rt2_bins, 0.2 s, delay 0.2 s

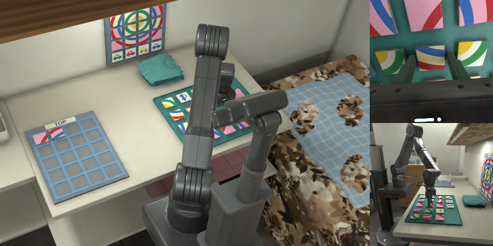R 431 -338 21, 0 0 -100, 2 100 0, 58. Base. Camera -678 526 1473, 57 -37 -74, -47 -88 7

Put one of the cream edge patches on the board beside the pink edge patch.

0 128 128 128 128 128 128 129 128 128 128
